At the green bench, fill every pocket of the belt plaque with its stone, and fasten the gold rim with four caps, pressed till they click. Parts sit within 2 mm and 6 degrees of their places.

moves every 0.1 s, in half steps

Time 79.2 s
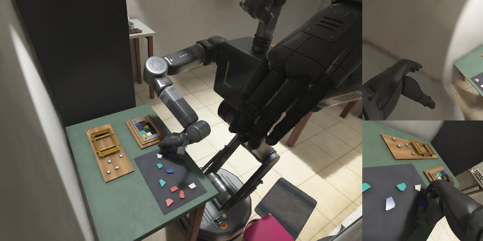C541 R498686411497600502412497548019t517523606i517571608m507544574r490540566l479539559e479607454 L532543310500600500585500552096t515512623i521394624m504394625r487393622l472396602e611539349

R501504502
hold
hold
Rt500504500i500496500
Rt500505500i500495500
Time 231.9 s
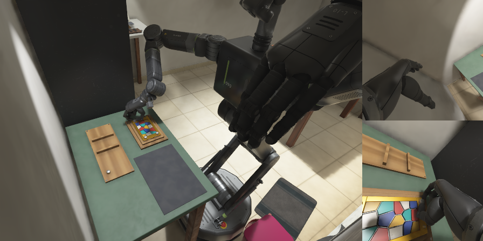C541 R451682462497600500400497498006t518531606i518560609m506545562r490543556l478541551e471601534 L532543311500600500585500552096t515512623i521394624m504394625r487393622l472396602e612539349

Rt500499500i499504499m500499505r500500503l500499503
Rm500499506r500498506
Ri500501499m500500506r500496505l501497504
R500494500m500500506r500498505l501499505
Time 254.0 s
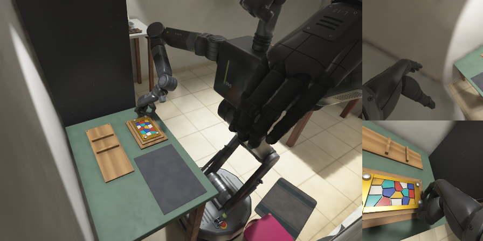C541 R464679470497600500400497498005t518532606i518562608m507543575r490540566l478539559e475600541 L533543311500600500585500552096t515512623i521394624m504394625r487393622l472396602e612539349

Ri500495500
Rt500501500i500495500
Rt500501500i500495500
Rt500502500i501495500
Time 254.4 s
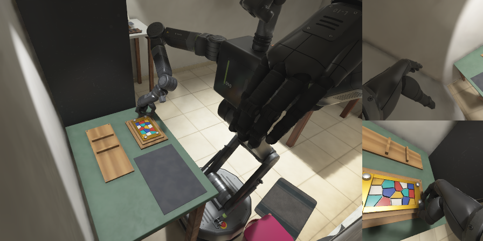C541 R464679470497600500400497498000t518534606i519556608m507543575r490540566l478539559e475600541 L533543311500600500585500552096t515512623i521394624m504394625r487393622l472396602e612539349

Rt500503500i501495500
Rt500504500
hold
R500500500t500503500
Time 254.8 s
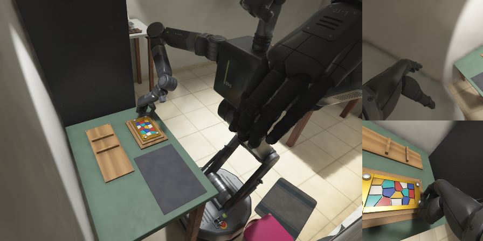C541 R464679470497600500400497498000t518538607i519552608m507543575r490540566l478539559e475600541 L533543311500600500585500552096t515512623i521394624m504394625r487393622l472396602e612539349

R500502500t500504500
R500504500t500504500
R500506500t500501499i500498499
R500506502t500502498i500496498m500500497r500500498l500500499
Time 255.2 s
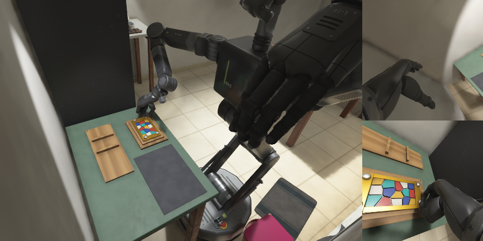C541 R464680469497600500400497498000t517540607i519552608m507543575r490540566l478539559e474601541 L533543311500600500585500552096t515512623i521394624m504394625r487393622l472396602e612539349

R500510502t501508495i501491495r500500497l500500498
R501512502t502515490i503486490m500500497l501500497
R502516500t503518488i503484488m500500497r500500497
R501520502t503517489m500500497r500500497l501501498
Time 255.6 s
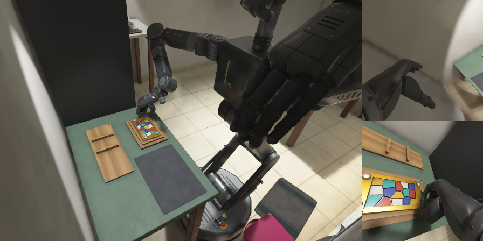C541 R463681469496600499400496498000t516541605i520550606m507543571r490540563l479539557e474601540 L533543311500600500585500552096t515512623i521394624m504394625r487393622l472396602e612539349

R501522504m500500497l501501498
R501524504i503485490m500500497r500500497l500500498
R501526504t504517490m500500497l500500498
R501526506m500500497r500501497l500500498
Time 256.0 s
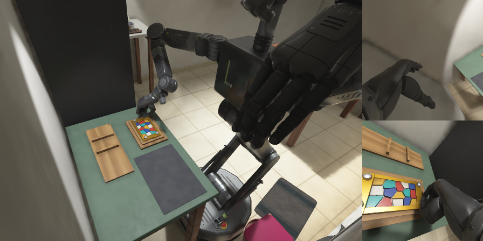C541 R464681469496600499400496498000t516541604i520550606m507543567r490540560l479540554e474601540 L533543310500600500585500552096t515512623i521394624m504394625r487393622l472396602e612539349

R501526506m500500497r500501497l500501498
R496502501500500500500m500500497l500501498
Rm500501498r500501498
Rl500501499
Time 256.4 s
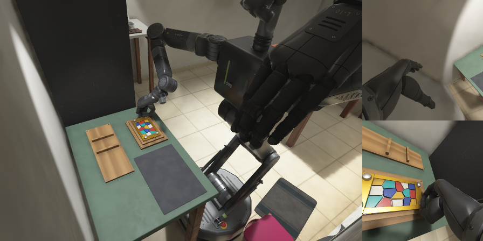C541 R463681469495600499400495498000t516541605i520550607m507544564r490541557l478541552e474601540 L533543310500600500585500552096t515512623i521394624m504394625r487393622l472396602e612539349

Rm500501499r500501499
Rm500501499r499501499
R498502500
R500500500r500501499
